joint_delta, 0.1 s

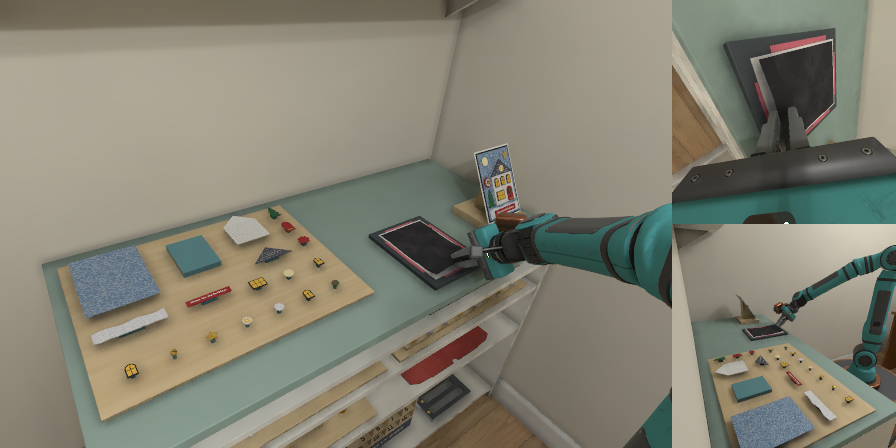R joints 69 -8 130 57 37 3, 371 -485 821, 65 -27 -71, 66 -27 71, 13. Camera 247 365 1417, 40 -73 -55, -85 -52 8

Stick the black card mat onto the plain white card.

R513489508497511495487
